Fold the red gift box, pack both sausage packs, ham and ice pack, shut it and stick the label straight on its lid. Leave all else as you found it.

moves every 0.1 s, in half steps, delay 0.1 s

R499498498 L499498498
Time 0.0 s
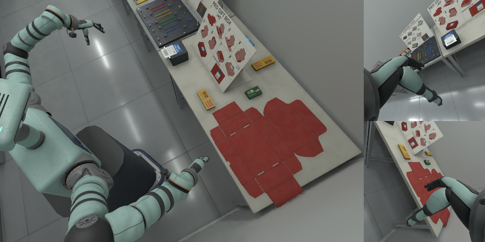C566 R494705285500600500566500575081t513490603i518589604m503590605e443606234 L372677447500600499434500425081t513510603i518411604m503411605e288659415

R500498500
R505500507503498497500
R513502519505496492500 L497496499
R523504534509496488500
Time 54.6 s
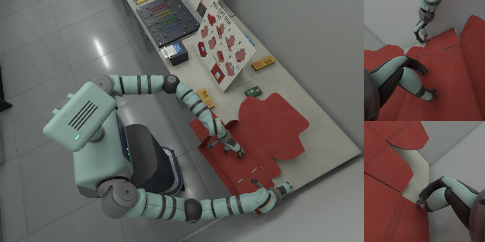C566 R586750267524597507593475528010t514530604i518553606m504553605e484726244 L537749307503596473408513537050t513495602i518433605m503432606e466696382

R483496483501508502500t497489502 Lt498500500
R492486490501504502500t497488502 Lt497498501
R483470495501496502500 Lt496497501
R461454497501486502500 Lt496496501
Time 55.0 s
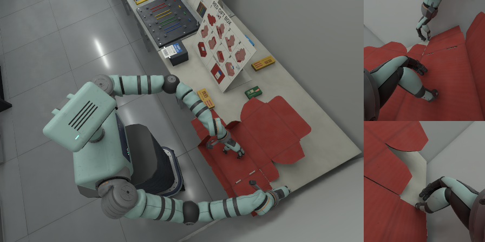C566 R583747264523597507594476526020t512520605i518553606m504553605e482728242 L537749307503596473408513537050t514495603i518433605m503432606e466696382

R441446496503480503500t500503500e482514479 L501508502t496495500
R428442494505474507500t501506499e480514475 L501510502t496494500
R422440497505472507500t501507499 L501514502t496494500
R422440497505472507500 Lt496494500
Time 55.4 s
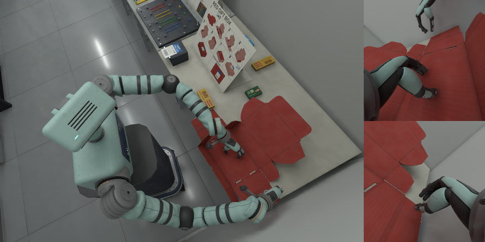C566 R568735264519597513588478541016t512524605i518553606m504553605e477731236 L537749308502596473408513537047t513492603i518433605m503432606e466696382

R443456495505478507500 L503516501t496493500
R476480498 Lt496493500
R496494501501496502500 Lt496492500
Lt496491500
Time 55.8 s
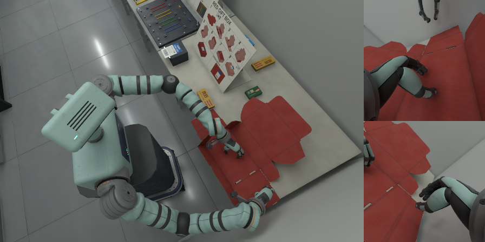C566 R560729263515597516584479549014t512526605i518553606m504553605e476731232 L537749307502596473408512537047t513492603i518433605m503432606e466696382

hold
Lt496490500
R502498499 Lt496489500
R504500499 Lt496488500
hold
Lt495487500
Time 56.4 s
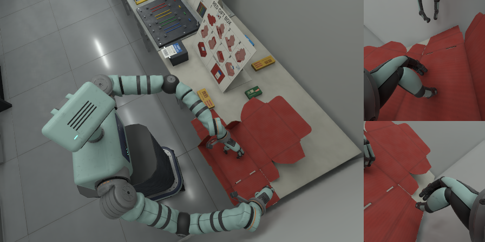C566 R560729263515598517584479550014t512526605i518553606m504553605e476731232 L537749308502596473408512537046t513491604i518433605m503432606e466696382

R503498501
Lt495486500
R492498496t500497500i500503500m500503500
R453496487500494500500t500491500i500509500m500509500
R414494480500488500500t500486500i500514500m500514500 Lt496486499
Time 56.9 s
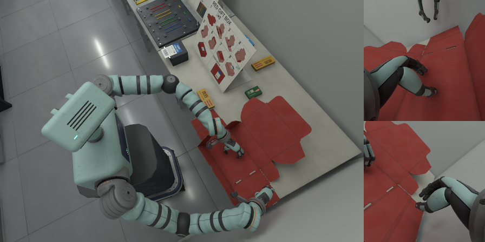C566 R560729263515598516584479550016t512525605i518553606m504553605e476731232 L536748308502596473408512537046t513491605i518433605m503432606e466695382

R397494474501486502500e437526451 Lt495485498
R397500469501486502500e430524453
R403514467498490501500e420524455
R405528462498494501500e412526462
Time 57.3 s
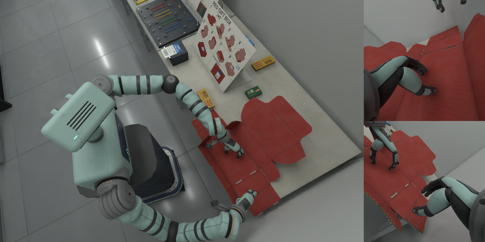C566 R539728258514597518579478557042t512512605i518567606m504567605e462737222 L536749307502596473408512537042t512487605i518433605m503432606e466696382

R408538459498496501500e401530474 Lt497493499
R419550459498498501500e400532490 Lt497496500
R455566470498500501500e423532517 Lt497498500
R493580486e453532541 Lt497499500
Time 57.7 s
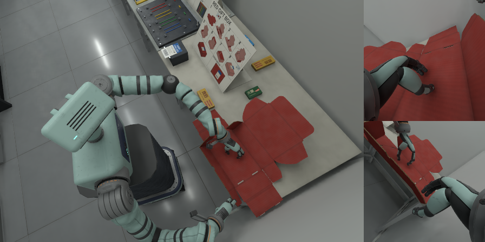C566 R519736249515598516578478559043t512512605i518567606m504567605e441743217 L537749307503596473408513537037t512482604i518433605m503432606e466696382

R513578506e475528549 L505514502t497501501
R522564520e496520546 Lt497502501
R537524519495502504500e528504524 Lt497503501
R549486512493500505500e559488500 Lt497504501
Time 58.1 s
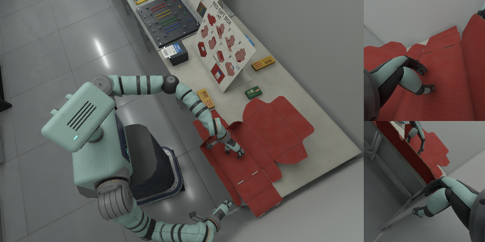C566 R520752249514598516578479559043t512511605i518567606m504567605e435750226 L537749307503596473408513537037t512482604i518433605m503432606e466696382

R556464514492494507500e579472484 Lt497505501
R556456520491484510500e592458479 Lt497506501
R551456530487470511500e598448481 Lt497507500
R543460537486458509500m500501500e593444487 Lt497508500
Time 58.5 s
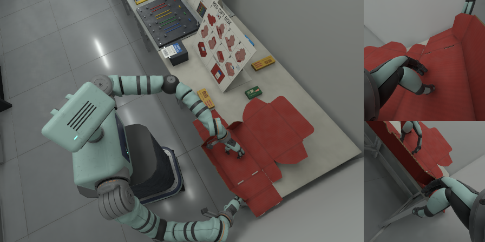C566 R533746253506599510573489567043t512511605i518567606m504567605e456741223 L537749307503596473408513537039t513484604i518433605m503432606e466696382

R528466541489450504500e576450498 Lt497509500
R513472542494448500500e558462507
R504480541497448499500i500501500e546470511 Lt497509501
R497486539497450499500e538474512 Lt497510501
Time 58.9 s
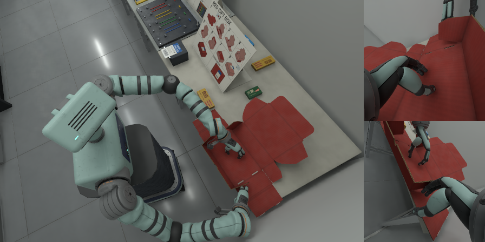C566 R538740260501600504548496588043t512511605i518567606m504568605e468733223 L537749307503596473408513537040t513485604i518433605m503432606e466696382

R492492537497450497500e532478512 Lt497511501
R486498533497448497500e526480514
R485502529500448500500i500502499e526482512 Lt497512501
R486504524501448502500e526480512 Lt497513500
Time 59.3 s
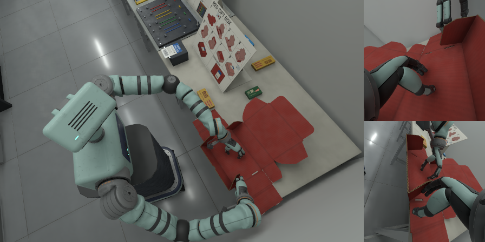C566 R537739268501600502510498599043t512511605i517567606m504568605e475728226 L537749307503596473408513537040t513485604i518433605m503432606e466696382

R483510519501448502500i501502500
R482512515503450501500 Lt497514500
R476518509508450499500 Lt497514500
R474520503510454498500 Lt497515500
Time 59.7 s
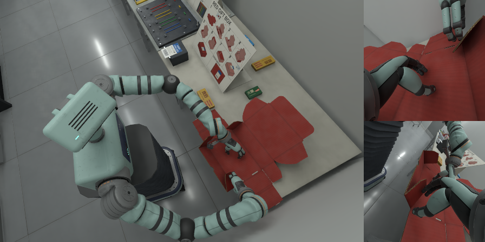C566 R533741272500600503471497596044t512511605i518568605m504568605e480724227 L538749307503596473408513537040t513485604i518433605m503432606e466696382

R481512501506474498500
R491494499502496499500e502490487 Lt496516500
R507454495499514504500e511470477
R515428495500524506500i500501500e518460480
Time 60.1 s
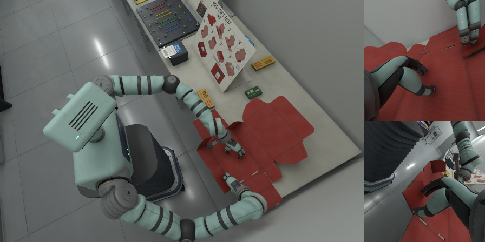C566 R529744273500600508452493587044t512511605i518568605m504568605e480723225 L538749307503596473408513537041t513486604i518433605m503432606e466696382

R512448498501518504500e511476490 Lt497516500
Ri499500500 Lt497516500
Ri500499500
R498496501 Lt497517500
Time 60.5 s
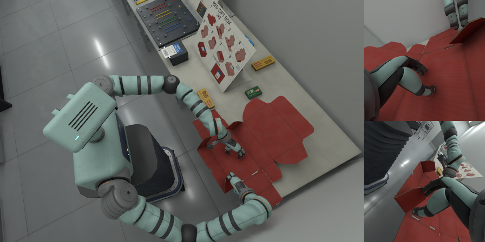C566 R532734272498600509463491592044t512511605i518568605m504568605e482718222 L538749307503596473408513537041t513486604i518433605m503432606e466696382

hold
hold
R499498503 Lt497517500
Re502516523
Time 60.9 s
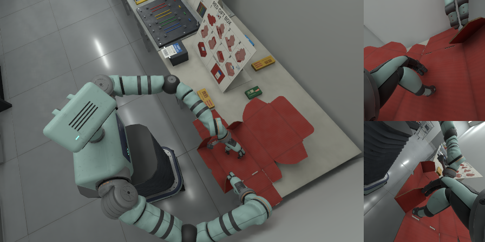C566 R532734271498600509463491592044t512511605i518567605m504568605e482718222 L538749307503596473408513537041t513486604i518433605m503432606e466696382

Re502528540
Re501526542 Lt497518500
Re502520540 Lt497518499
hold
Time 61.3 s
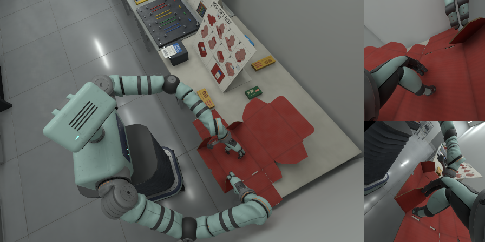C566 R532734272498600509463491592044t512511605i518567605m504568605e482722228 L538749307503596473408513537041t513486604i518433605m503432606e466696382

Lt497518499
hold
hold
R510456498499514504500 Lt497517499
R522418496500530506500e524448468
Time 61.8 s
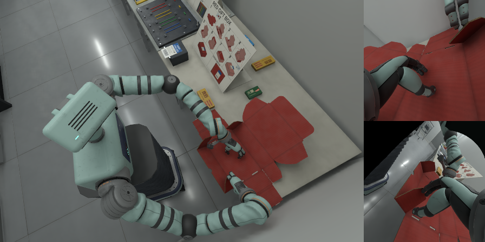C566 R532733272497600509464491593044t512511605i518567605m504568605e482723231 L538749307503596473408513537042t513487604i518433605m503432606e466696382

R524418496500536506500e520444463 Lt497516499
R525436497500538506500e513460476 Lt497515500
R527466499498542505500 Lt497514500
R529496502497546503500 Lt498513500
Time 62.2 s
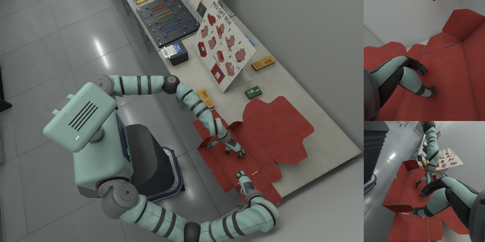C566 R538717270495599509492490599044t512511605i518567605m504568605e486713224 L538749307503596473408513537042t513487603i518433605m503432606e466696382

R529508504496548501500 Lt498513500
R529510504494548502500 Lt498512500
R530508506495548504500e499518520 Lt498511500
R530508506497548503500e500518523 Lt498510500
